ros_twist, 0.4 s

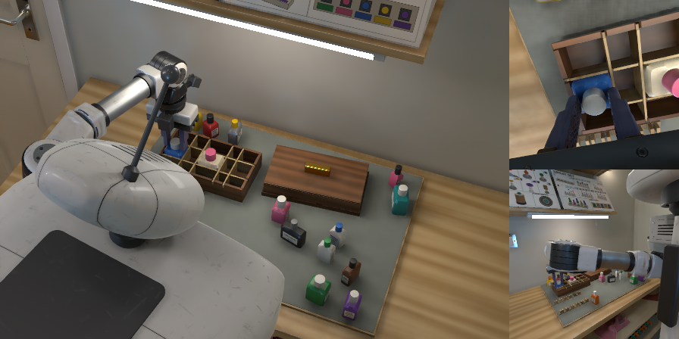R 691 330 82, 0 0 -100, 15 -99 0, 32. Base. Camera -230 -414 1303, 58 33 -75, 51 -86 1

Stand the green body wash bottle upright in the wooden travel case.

twist: {linear: {x: -0.019, y: -0.053, z: 0.067}, angular: {x: 0.00, y: 0.00, z: -0.01}}
gripper: {position: 0.032}
cmd_vel: {linear: {x: 0.000, y: 0.000}, angular: {z: 0.000}}
